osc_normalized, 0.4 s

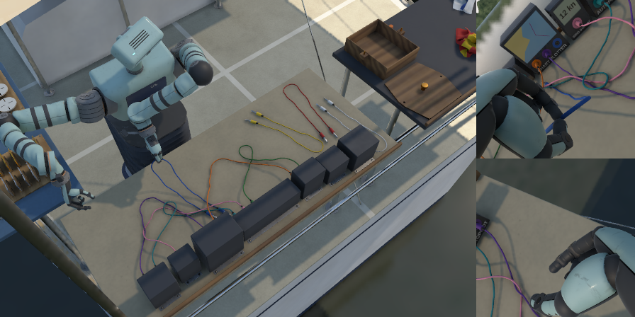R 438 -423 219, 56 67 -50, 18 -68 -71, 18, tips 13 18 105, 13 61 105, 5 37 62. L 383 -125 142, 8 -6 -99, -100 -2 -8, 0, tips 14 -32 91, 16 -44 92, 5 -38 53. Base. Camera 1367 -400 1628, -45 30 -84, 60 80 -3

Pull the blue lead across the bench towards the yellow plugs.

[0.000, 0.000, 0.000, 0.000, 0.000, 0.000, 0.54, 0.000, 0.000, 0.000, 0.000, 0.000, 0.000, 0.000, 0.000, 0.000, 0.091, 0.023, 0.552, -0.054, -0.113, -0.088, 1.00, 0.000, 0.000, 0.000, 0.000, 0.000, 0.000, 0.000, 0.000, 0.000, 0.000, 0.000, 0.000]
